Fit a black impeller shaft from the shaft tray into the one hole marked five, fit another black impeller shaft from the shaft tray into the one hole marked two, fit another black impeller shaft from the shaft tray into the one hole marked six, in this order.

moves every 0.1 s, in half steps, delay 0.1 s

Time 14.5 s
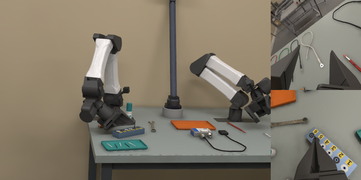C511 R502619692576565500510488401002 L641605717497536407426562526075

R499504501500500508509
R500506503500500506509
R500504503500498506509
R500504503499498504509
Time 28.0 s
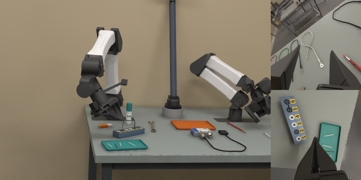C511 R490610670557581485551451429002 L641605717497536407426562526075

R505502537548542467500
R507502535548542467500
R507500533547540468500
R505500531547540468500
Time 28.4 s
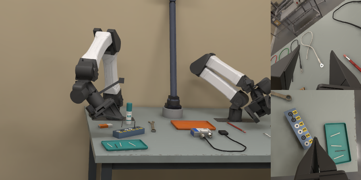C511 R489610675564576489531461413002 L641605717497536407426562526075

R503502528547540468500
R503506528546540469500
R501510527543538469500
R503510523537532472500
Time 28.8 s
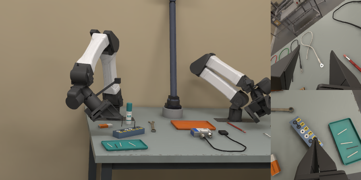C511 R488611679571570491511476404002 L641605717497536407426562526075

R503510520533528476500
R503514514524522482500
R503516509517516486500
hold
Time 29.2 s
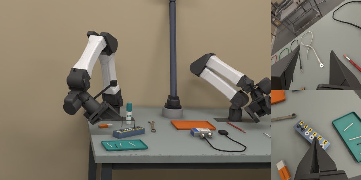C511 R488613682575565491499487401002 L641605717497536407426562526075

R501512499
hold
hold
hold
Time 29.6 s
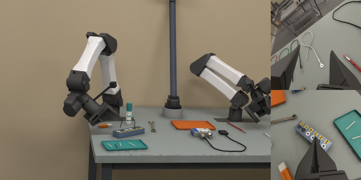C511 R488613682576564491498488401002 L641605717497536407426562526075

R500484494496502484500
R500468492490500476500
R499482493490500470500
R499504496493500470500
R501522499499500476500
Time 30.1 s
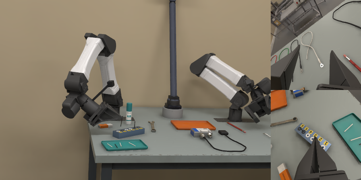C511 R488612681581557489497486401002 L641605717497536407426562526075

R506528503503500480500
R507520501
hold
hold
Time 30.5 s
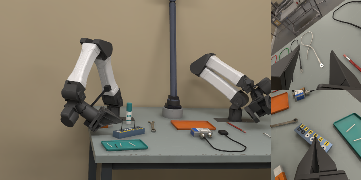C511 R488616682585552491497488401002 L641605717497536407426562526075

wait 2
R504506501500498497500
R507508501499494499500
R508508503
R508508503499494499500
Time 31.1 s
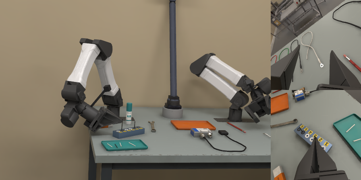C511 R489616682585552491497488401002 L641605717497536407426562526075

hold
hold
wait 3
R501502499501500499500
R500500497
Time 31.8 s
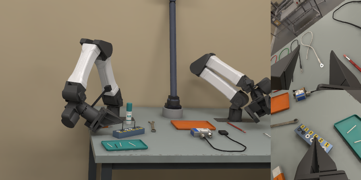C511 R489616682585552492498487401002 L641605717497536407426562526075

R500500497501502499500
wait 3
R501506499504502499500
R501510499506502497500
R500512500507502496500
R500514500507500496500
R499516499504500496500
R499514499499498499500
R497514497
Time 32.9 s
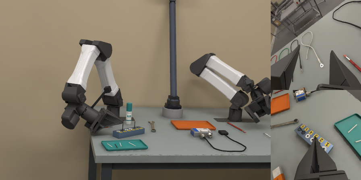C511 R489617682586551492497489401002 L641605717497536407426562526075

hold
hold
R494514497
R490516498499500501500
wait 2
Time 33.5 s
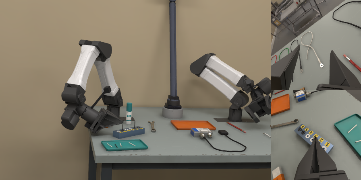C511 R489617682586550492497489401002 L641605717497536407426562526075

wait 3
R499512501497498506500
R503512503497496511500
R504512504
R503512506
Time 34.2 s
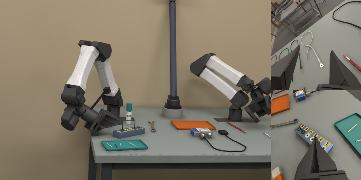C511 R489617682586551492498489401002 L641605717497536407426562526075

hold
R500504506497498508500
hold
hold
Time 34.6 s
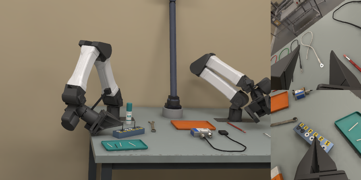C511 R489618682585552492498488401002 L641605717497536407426562526075

R500500503500498503509
R499500501500500500509
R499498501500500500509
R499498501501500501509
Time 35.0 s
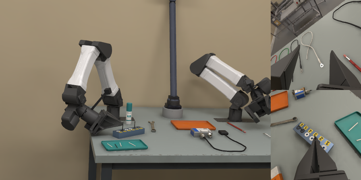C511 R489618682585552492498488401002 L641605717497536407426562526075

R500502503503500509509
R500506503504500518509
R497506503504500524509
R497506503503500528509
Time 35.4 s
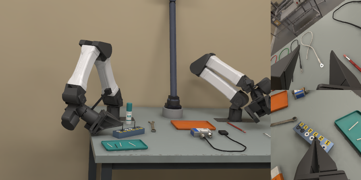C511 R489619682583555492498489401002 L641605717497536407426562526075

R496504501503498528509
R496504501503500525509
R499504501501500524509
R500502503498500521509
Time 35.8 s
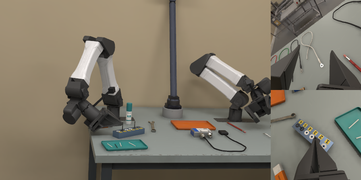C511 R489618682577563492499489401002 L641605717497536407426562526075

R500502503498500518509
R500502503498500513509
R499504501500500508509
R500504503501498507509
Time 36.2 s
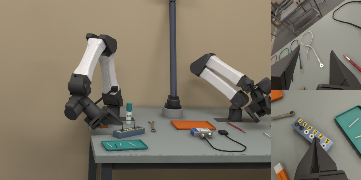C511 R489618682574567492499489401002 L641605717497536407426562526075

R500504503500498506509
R500502503500498506509
R500502503500498506509
R500502503500500506509
R500502503500500506509
R500502503500500506509
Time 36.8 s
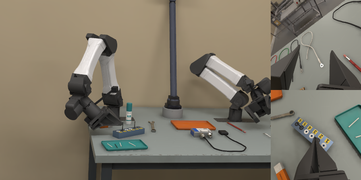C511 R489618682574567492500489401002 L641605717497536407426562526075

R500502503499498504509
R500502503499498504509
R500500503499498504509
R499502501500498503504
R494506497497500500500
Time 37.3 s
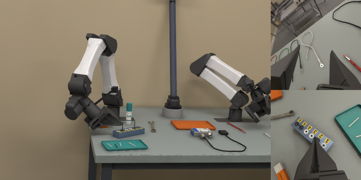C511 R489618682574567492499489401002 L641605717497536407426562526075

R490512493496502496500
R487520490497500497500
R489526491
R489524491
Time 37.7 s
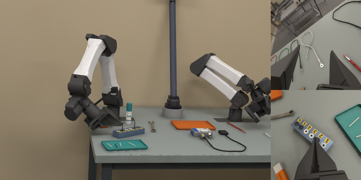C511 R489620682575566492499490401002 L641605717497536407426562526075

hold
R493508493499498501500
R497500494499500499500
hold
R497500494
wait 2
R497500494499500499512
